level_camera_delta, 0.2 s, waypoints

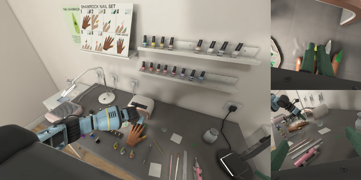R 464 530 86, -59 7 80, 81 9 59, 110. L 20 654 462, 20 89 41, 92 -2 -40, 8. Base. Head 19 38. Camera 692, 0 61 79, 100 0 0

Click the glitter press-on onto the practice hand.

R500500500 L503507507500500499498 B500500500 E500500
